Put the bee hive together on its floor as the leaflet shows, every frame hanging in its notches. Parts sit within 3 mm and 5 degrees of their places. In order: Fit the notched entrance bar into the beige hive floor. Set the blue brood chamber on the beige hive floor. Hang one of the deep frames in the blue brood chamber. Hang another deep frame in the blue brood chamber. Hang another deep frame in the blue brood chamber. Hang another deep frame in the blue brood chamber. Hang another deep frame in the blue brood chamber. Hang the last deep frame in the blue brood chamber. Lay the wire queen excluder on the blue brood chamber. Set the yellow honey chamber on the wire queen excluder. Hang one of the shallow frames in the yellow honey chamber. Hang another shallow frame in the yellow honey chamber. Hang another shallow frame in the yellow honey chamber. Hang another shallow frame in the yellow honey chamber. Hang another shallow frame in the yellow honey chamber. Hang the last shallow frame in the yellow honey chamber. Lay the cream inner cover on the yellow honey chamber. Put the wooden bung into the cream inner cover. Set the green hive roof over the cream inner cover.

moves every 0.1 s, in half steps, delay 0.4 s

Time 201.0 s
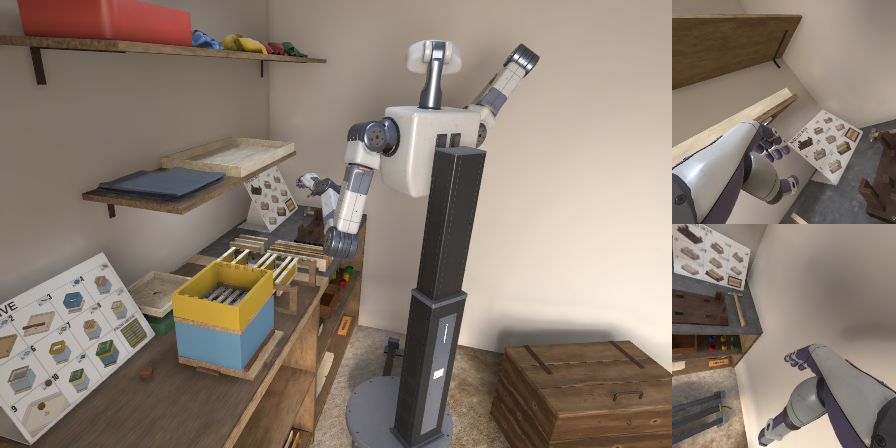C522 R634598730500600500450500587096t515488623i521606624m504606625r487607622l472604602e672493656 L476631669465571561535571439032t515477624i521430625m504430625r488429622l472427609e509636545

Lt500527497i495476496m501516460r502523455l506532461
Li498484496m501507472r502512463l504518460
Li498494498m501502486r501502478l501504471
Lm500501494l500500490
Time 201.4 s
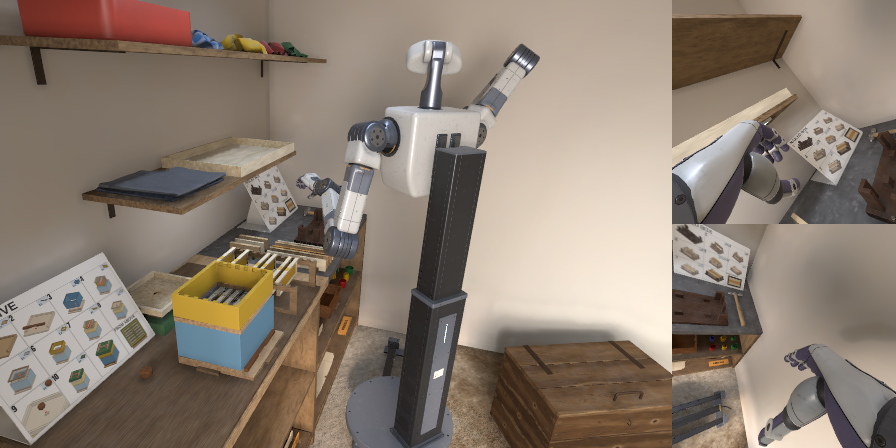C522 R635598730500600500450500587096t515488623i521606624m504606625r487607622l472604602e672493656 L476631669465571561535571439037t515481625i521423627m504434623r488432620l473428609e509636545

Lt500501500r500500495l500500495
Ll500500498
hold
Ll500500499
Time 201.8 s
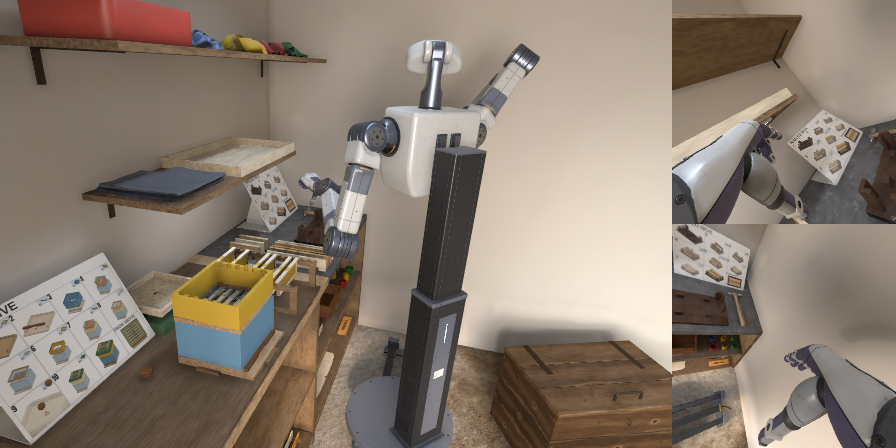C522 R634598730500600500450500587096t515488623i521606624m504606625r487607622l472604602e672493656 L476631669465571561535571439070t515511623i517395624m506457577r490460571l479461565e509636545

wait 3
Lt500499500i500502500
L499502493499498498500t500489501i500517501
L496506482498496497500i500517501
L494510466495492494500t500485501i500515501
L492516453491488489500t500487500i500514500
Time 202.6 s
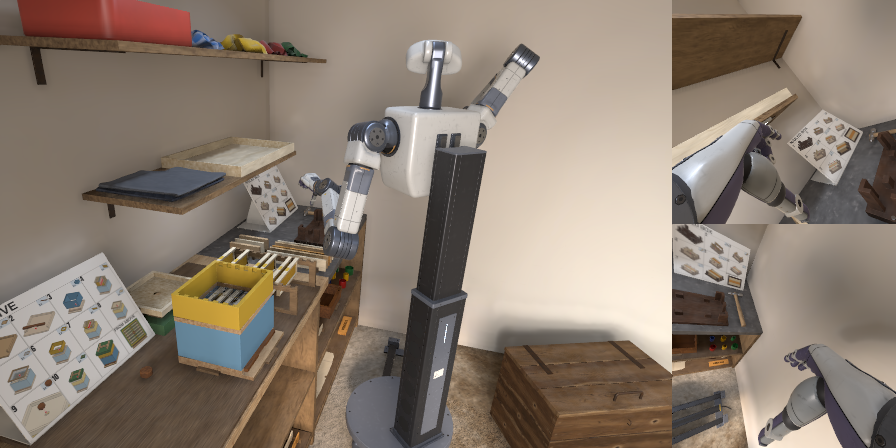C522 R634598730500600500450500587096t515488623i521606624m504606625r487607622l472604602e672493656 L476631669465571561535571439071t515512623i515395624m506457575r490460566l479461560e509636545

L488524436489484486500t500487500i500514500
L484532421486480483500t500487500i500512500
L481540416485478481500t500488500i500512500
L479548418484476482500t500490500i500511500
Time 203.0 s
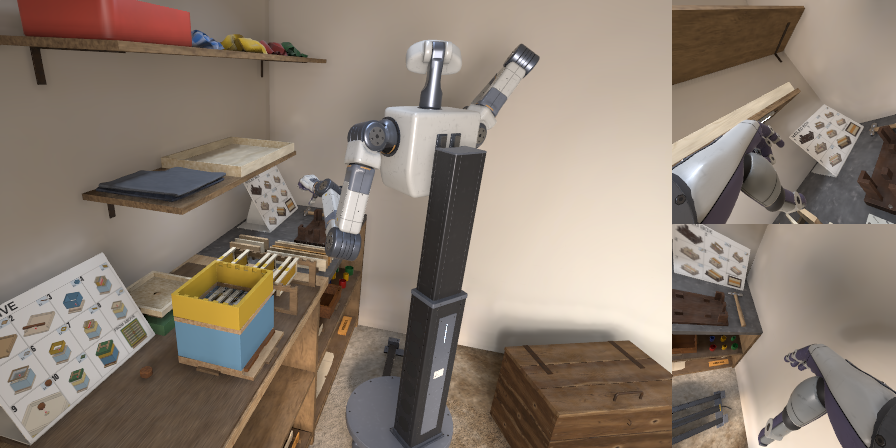C522 R634598730500600500450500587096t515488623i521606624m504606625r487607622l472604602e672493656 L475633664465574558540568438048t515498624i515413625m506457575r490460566l479461560e511636542

L477552419484476482500t500491500i500511500e527480456
L476554417484476479500t500491500i500504500
L476552417484476479500t500490500i500504500
L478550416485476481500t500498499i500504499
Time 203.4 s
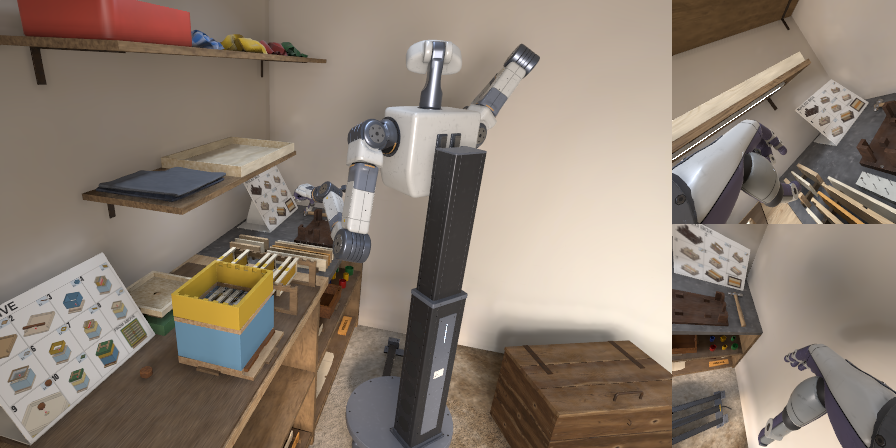C522 R634598730500600500450500587096t515488623i521606624m504606625r487607622l472604602e672493656 L472641647468583545558555440025t515483624i515429625m506457575r490460566l479461560e517632532

L480546412484478482500t501490497i502514496m500500498r500499498l500500498
L483544409482478481500t500498499i500502499m500499500r499500500l500500499
L486540407484476479500t501488497i501509497m500500498r500500498l500500498e511468461
L489536407485476481500t499502502i498493503m500500501r500500501l501500501
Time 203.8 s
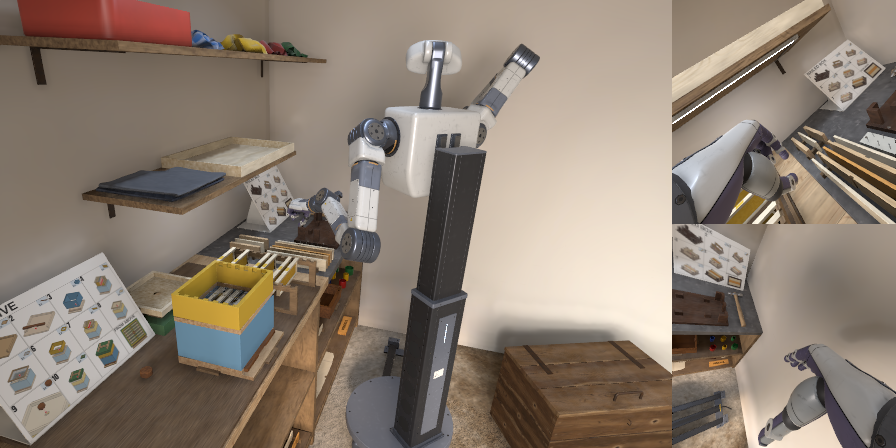C522 R634598730500600500450500587096t515488623i521606624m504606625r487607622l472604602e672493655 L467652628474592530575539446011t515472624i516436625m506457575r490460566l479461560e523628522

L492532405482478481500t500499500i500501500l501500500
L494530408482480481500t501490497i502509496m500500498r500499498l501499499
L496530420485482484500t500502501i500496501m500500501r500500501l500500501
L497532434487484487500m500500501l500500501
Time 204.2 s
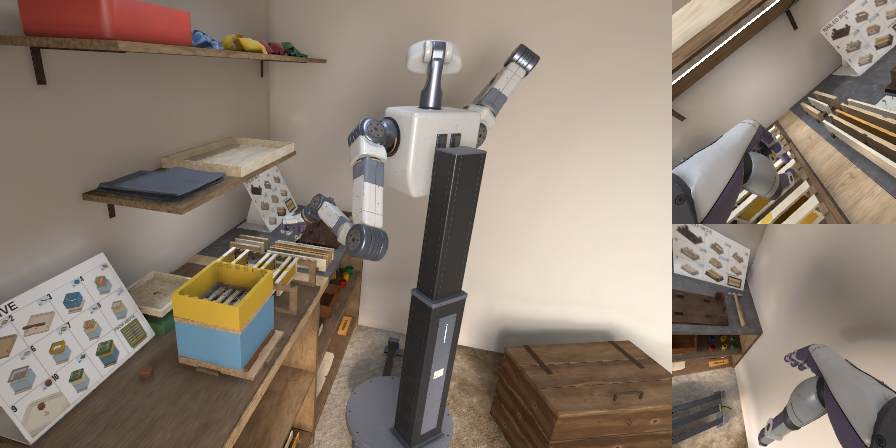C522 R635598730500600500450500587096t515488623i521606624m504606625r487607622l472604602e672493655 L464661611483597518586523455002t516467623i516443623m506456574r490460565l478461559e526621514

L498532456490488490500i498490503
L499530476495492494500e500498497
L500526490498496497500
L499520496
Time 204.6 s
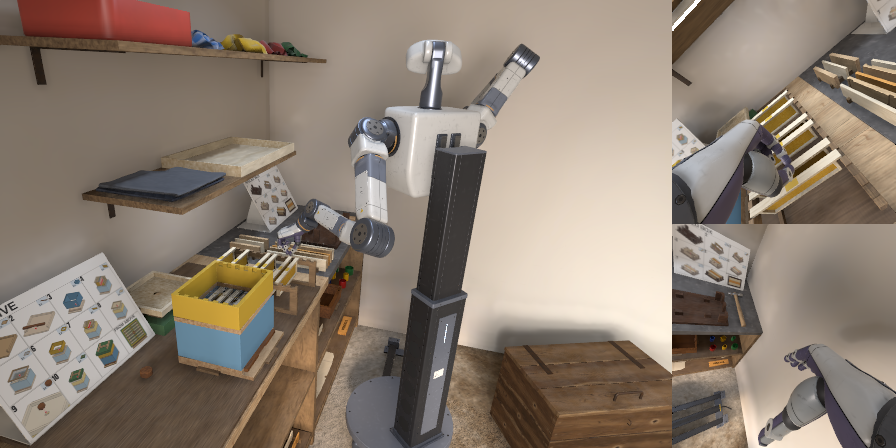C522 R634598730500600500450500587096t515488623i521606624m504606625r487607622l472604602e672493656 L464669589496600504595505468000t516463623i517445623m506457573r490460565l479461559e529615507

L500510500
hold
L500500500
hold
